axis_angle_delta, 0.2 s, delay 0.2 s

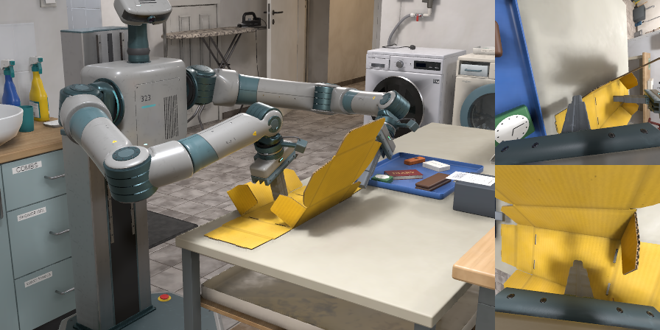R 577 -35 16, 0 34 -94, -1 -94 -34, 0. L 669 219 33, -1 -69 -72, -1 -72 69, 0. Base. Camera 1412 -1330 570, -57 78 -28, 81 59 0

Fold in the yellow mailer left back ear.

right position: 0.1 0.0 -1.0; rotation: -0.27 0.70 -0.67 0.1
left position: 4.3 -5.2 -0.6; rotation: -0.50 0.86 -0.03 3.3; gripper: 0.0
base: 0.0 0.0 0.0
